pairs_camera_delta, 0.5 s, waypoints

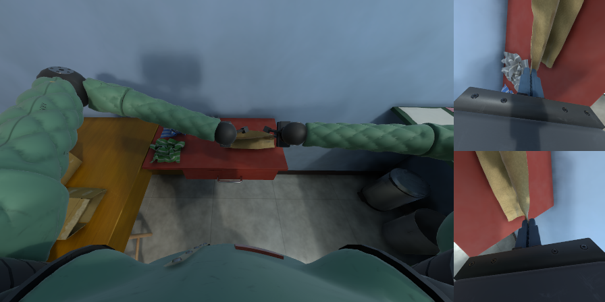R 249 -81 760, 1 -9 100, 1 -100 -9, 2. L -5 -83 765, 1 -9 100, -1 100 9, 2. Base. Head 0 52. Camera 1432, 0 -61 -79

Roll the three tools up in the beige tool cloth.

R: position x=-1 y=+54 z=+11 rotation rx=+5.8 ry=-0.1 rz=+0.0 grip=-2 | L: position x=+0 y=+54 z=+11 rotation rx=+6.0 ry=-0.3 rz=-0.2 grip=-2 | base forward=+0 left=+0 turn_left=+0.0 | head pan=+0.1 tilt=-0.1
